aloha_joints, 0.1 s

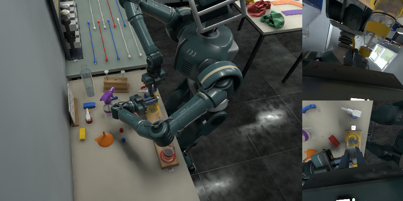R joints 121 6 -118 127 -76 54 4, 262 -6 187, 0 0 -100, -97 -25 0, 20. L joints 68 21 -102 79 -28 100 -106, 261 38 160, -97 -22 -10, 23 -96 -14, 6. Torso joints 401. Base. Camera 522 753 1087, -20 -60 -78, -96 27 4
[1.189, 0.365, -1.781, 1.372, -0.490, 1.753, -1.853, 0.06, 2.115, 0.109, -2.061, 2.219, -1.328, 0.935, 0.075, 0.18, 0.401, 0.000, 0.000, 0.000]

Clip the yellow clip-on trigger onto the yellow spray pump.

[1.203, 0.357, -1.797, 1.374, -0.474, 1.733, -1.864, 0.00, 2.112, 0.106, -2.055, 2.212, -1.326, 0.921, 0.082, 0.00, 0.400, 0.000, 0.000, 0.000]
